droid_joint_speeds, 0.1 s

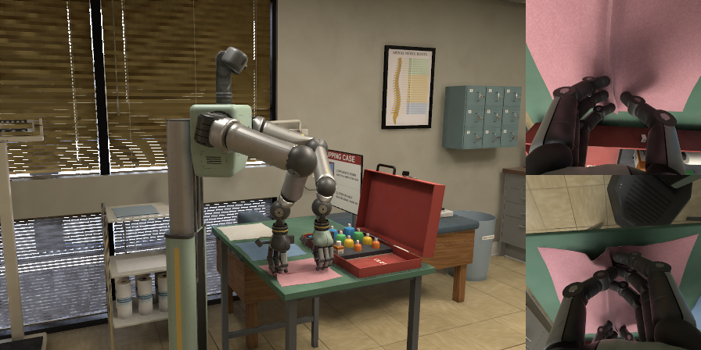R joints 78 24 -127 121 -58 -30 59, 295 -121 19, 0 0 -100, -55 84 0, 0, tips 0 -2 140, 23 9 143, 0 8 147, -23 -6 142. L joints 75 2 -113 81 -65 -12 112, 446 -32 17, 1 0 -100, -53 85 0, 16, tips 0 19 142, 23 -14 145, 0 -15 145, -23 -2 145. Torso joints 837. Base. Camera 503 -1680 631, -17 97 -15, 99 17 0

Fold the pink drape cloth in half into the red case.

[0.00, 0.00, 0.00, 0.00, 0.00, 0.00, 0.00, 1.00, 0.000, -0.010, 0.011, 0.000, -0.010, -0.004, 0.000, 0.000, 0.000, 0.000, 0.000, 0.000, 0.00, 0.00, 0.00, 0.00, 0.00, 0.00, 0.00, 0.86, 0.000, -0.023, 0.004, 0.000, 0.000, 0.000, 0.000, 0.016, 0.003, 0.000, 0.000, 0.000, 0.000, 0.000, 0.000, 0.00]
